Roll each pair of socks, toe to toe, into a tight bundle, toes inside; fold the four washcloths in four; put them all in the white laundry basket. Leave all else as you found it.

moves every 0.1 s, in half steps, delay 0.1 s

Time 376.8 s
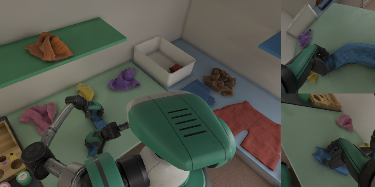C546 R462749385502600500406502533028t515525624i521569625m504569625r487569622l473571609e561701415 L457748433499600499422498438029t515475624i521431625m504431625r487430622l473428609e422689340

R500500500
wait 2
R500500500
R500502500 L500500500
R500504500 L500502500
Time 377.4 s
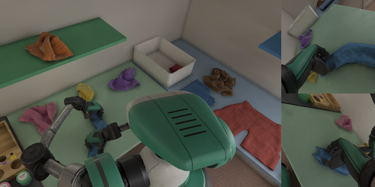C546 R462749385500600500406500533029t515525624i521569625m504569625r487569622l473571609e562702415 L456749433500600499422500438029t515475624i521431625m504431625r487430622l473428609e422690339

R500504500 L500504500
R501504499
R504504499t500499501m500501501 L500502497
R510504496500498500500 L497502494501496499500
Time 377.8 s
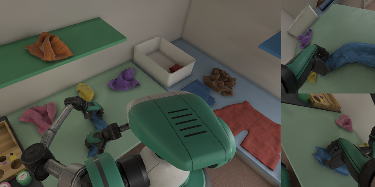C546 R462749385500600500406500533028t515525624i521569625m504569625r487569622l473571609e562702415 L456749433500600499422500438029t515475624i521431625m504431625r487430622l473428609e422690339

R517504492500486500500m500501501 L492502488500486500500
R527504488500474500500 L488502481500474500500
R536504489500468500500t501497500 L488502476500468500500t500501500
R540504487499468499500 L488502473500468500500
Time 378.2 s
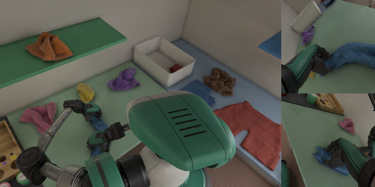C546 R466749384500600501402500521028t515526624i521569625m504569625r487569622l473571609e566701417 L454749430500600500431500428029t515475624i521431625m504431625r487430622l473428609e420690335

R540502487499468499500 L488502470500468500500
R540502490499466499500m500501500 L490502469499468499500
R540504493500466500500 L493502469499468499500t501502500
R540504496500468500500t500498501 L520512465494484511500
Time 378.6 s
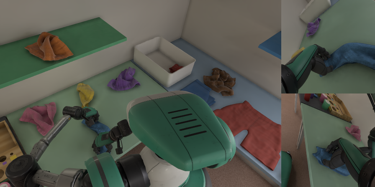C546 R474749382500600501400500497030t515524624i521569625m504569625r487569622l473571609e574699420 L452749423500600500450500414029t515475624i521431625m504431625r487430622l473428609e415688326

R541502497497468500500m501501501 L552514468494492514500m500499500
R540504499497466500500 L535516462496476498500
R540504501499466499500 L462496462502448490500t500501501
R538504503499466499500 L428492455503440492500r500502500l500502500
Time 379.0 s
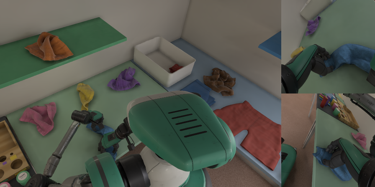C546 R482749381499600500404499473029t515525625i521569625m505569625r487569622l473571609e582695422 L460749418498600499461499408030t515476624i521431625m504431625r487430622l473428609e425710319

R537504504500468500500 L445502453500448497500t500495499i500502500m500501500r500506500l500505500
R538502506500468500500m499501500 L485510457499460501500t500490498i500504500m500503500l500506500
R539502507499466499500t499497500 L501508463497466503500t500493499r500504500
R535504508499468499500 L503506465496470501500t500498500i500502500r500503500l500503500
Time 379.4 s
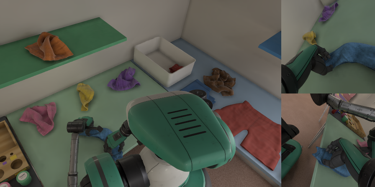C546 R490749382499600501413500451030t515525625i521569625m504569625r487569622l473571609e588691424 L451749409501600501496501400023t515471623i521433625m504432625r487435622l472433609e453733308

R522502506500480500500 L501504477497480500500m500502500r500503500l500502500
R508502503t500497500 Ll500503500
Lt500501500r500502500
L500504500
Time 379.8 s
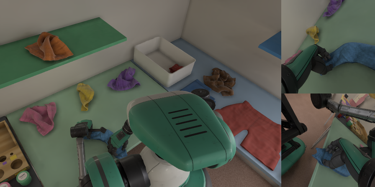C546 R494749383499600501419500441030t514524624i521569625m504569625r487569622l473571609e591689424 L452749405500600501508501400021t515470624i521435625m504434625r487438622l472437609e467738307

Rm500501501 Le507502502
hold
Rt501498500 Lt500501500
hold
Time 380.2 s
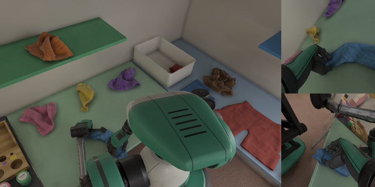C546 R494749383499600500419500441031t515523624i521569625m504569625r487569622l473571609e591689424 L452750405500600500507500400022t515472624i521435625m504434625r487439622l472437609e468738308

hold
Rt500499500i500501500m500500501r500499500l500499500
Rt500505500i500499500m500498500r500495500l500495500
Rt501510498i500496499m500497499
R500494500t501510498l500496500 L501494499
R500484500t500505499i500497500m500498499r500497499l500497500 L501484499
R500476503t500499501i500500501m500499500 L500478503
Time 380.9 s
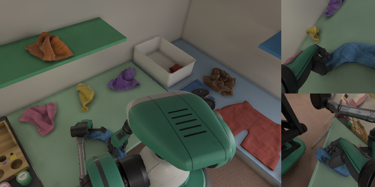C546 R494749383500600500419500441019t516532622i521566624m504566625r487565622l473566609e591689424 L452749405500600500507500400022t515472624i521435625m504434625r487439622l472437609e468738308

R504476504r500498500 L498476507500502500500e501498521
R507478507500510500500t500497501i500501500m500501500r500501500l500501500 L497476511504510499500t500501500i500499500r500499500l500499500
R508480512499524499500t500496500i500501500m500502500r500503500l500503500 L494480517509522497500t500500501r500495500l500494500e474494510
R511484517499530499500t500492501i500506501m500506501r500510500l500509500 L492482521511528498500e461490509
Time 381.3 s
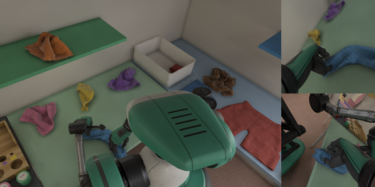C546 R495744384500600500416500446021t515530624i521566625m504566625r487563622l472565609e593687424 L451744407501600502502502400023t515472624i521434625m504434625r487439622l472437609e467738311

R511486520500532500500t500496501i500502501m500502501r500505500l500505500 L491484525511530498500i500501500m500501500r500498500l500498500
R512486522500532500500t500493500i500506500m500506500r500508500l500508500 L491484528511530498500t500497499
R513488520500532500500t500499500i500500499m500501500r500501500l500501500 L491484528513530496500t501492498i500504499m500502499r500503500l500503500
R515488522500532500500t500494500i500506500m500506500r500506500l500506500 L491484528513530496500t500497500i500503500m500503500
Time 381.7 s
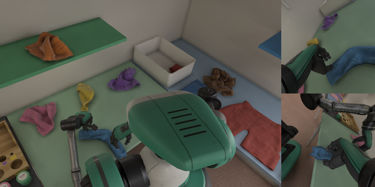C546 R497741389500600500406500467034t515523624i521571626m504571625r487572622l472574610e599685423 L449740413504599509480510403020t515470624i521435625m504435625r487436622l472433609e460736314

R513486520500532500500t500499500i500501500m500501500r500501500l500501500 L491486528511530498500t500496499i500502500m500501500r500503500l500503500
R513486520501530499500t500494500i500506500m500505500r500505500l500506500 L492486527511530498500t499503501i500498501
R513488520500530497500t500499500i500501500m500501500r500501500l500501500 L492484527513530496500t500498501i500503501m500504501r500503500l500504500
R513488520499532499500t500495500i500505500m500505500r500505500l500505500 L491484528513530496500i500504500
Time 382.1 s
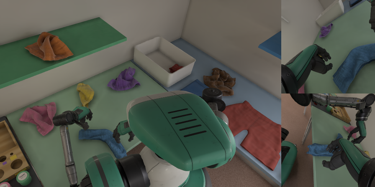C546 R500738393500600500401500490042t515518624i521576625m504575625r487576622l472578610e604685422 L447737419509598517459519411016t515467624i521436625m504437625r487439622l472437609e455733320

R513488520500530500500 L489484527511528498500t500498500i500504500m500502500
R509492513500520500500 L492490518507518499500t501491497i500506498m500503498
R504496504500508500500 Lt500499500i500501500m500501500
R500498500t500499500
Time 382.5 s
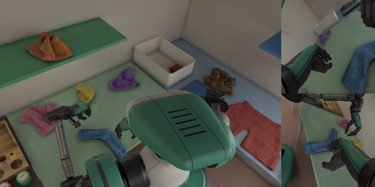C546 R502736397500600499400500508049t515515624i521579625m504579625r487580622l472582610e608685421 L446735424514597521445525420005t516462623i521443625m504441625r487441622l472439609e451729326

L501498499501500499500i500499501
hold
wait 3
L500500500
L500502500
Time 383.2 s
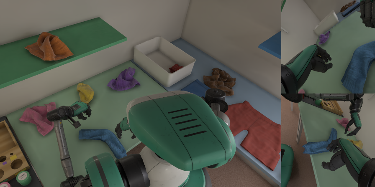C546 R502736397500600499400500508050t515514624i521579625m504579625r487580622l472582610e608685421 L446735424514597521445526421008t515465625i521442626m504441626r487441622l472439609e451729326

hold
hold
hold
B498500503
B488502515
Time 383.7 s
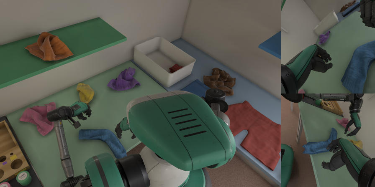C546 R502736397500600499400500508050t515514624i521579625m504579625r487580622l472582610e608685421 L446735424514597521445526421008t515465625i521442626m504441626r487441622l472439609e451729326

B474504532
B461505548
L500492486501500501500 B453506558
B452506560
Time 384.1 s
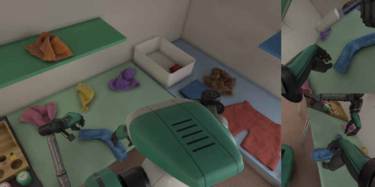C546 R498736381500600499400500497050t515514624i521579625m504579625r487580622l472582610e602685417 L439735402512597522454526415008t515465625i521442626m504441626r487441622l472439609e454729310

B458505553
B469503539
B483502521
hold
